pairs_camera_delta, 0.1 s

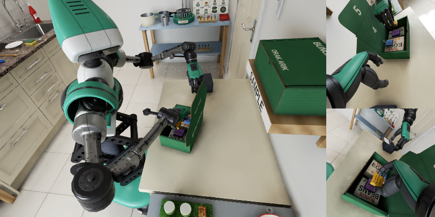R 66 72 885, 14 63 76, 34 -75 56, 35, tips 15 20 125, 24 69 125, 6 70 125, -10 42 56, -22 41 51. L 166 -121 1035, 12 71 69, -19 -67 72, 54, tips 15 -12 125, 24 -81 126, 7 -81 125, -10 -40 66, -22 -39 59. Base. Camera 784, -11 -72 -69

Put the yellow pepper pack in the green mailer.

R: position x=+16 y=-34 z=+34 rotation rx=-2.8 ry=+3.2 rz=+4.4 grip=-15 thumb thumb_x=+1 thumb_y=+12 thumb_z=-2 index index_x=-1 index_y=-7 index_z=-2 middle middle_x=+0 middle_y=-5 middle_z=-2 ring ring_x=+0 ring_y=+0 ring_z=+0 little little_x=+0 little_y=+0 little_z=+0 | L: position x=+0 y=+0 z=+0 rotation rx=-0.1 ry=+0.0 rz=+0.0 grip=+1 thumb thumb_x=+0 thumb_y=+0 thumb_z=+0 index index_x=+0 index_y=+0 index_z=+0 middle middle_x=+0 middle_y=-1 middle_z=+0 ring ring_x=+0 ring_y=+0 ring_z=+0 little little_x=+0 little_y=+0 little_z=+0 | base forward=+0 left=+0 turn_left=+0.0
